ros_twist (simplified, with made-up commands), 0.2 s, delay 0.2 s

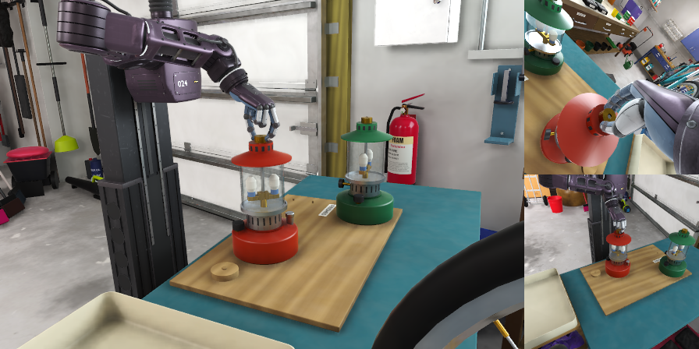R 443 -175 1111, -1 1 -100, 100 9 -1, 19, tips 12 23 104, 20 53 105, 6 56 106, -8 35 48, -18 35 43. Base. Camera 870 -968 1281, -46 84 -28, 88 47 -4

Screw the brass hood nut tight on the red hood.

twist: {linear: {x: 0.000, y: 0.003, z: -0.001}, angular: {x: -0.01, y: -0.04, z: 0.28}}
gripper: {position: 0.005}
thumb: {thumb_x: -0.025, thumb_y: -0.069, thumb_z: 0.021}
index: {index_x: 0.006, index_y: 0.034, index_z: 0.012}
middle: {middle_x: 0.002, middle_y: 0.047, middle_z: 0.019}
ring: {ring_x: 0.000, ring_y: 0.000, ring_z: 0.000}
little: {little_x: 0.000, little_y: 0.000, little_z: 0.000}
cmd_vel: {linear: {x: 0.000, y: 0.000}, angular: {z: 0.00}}
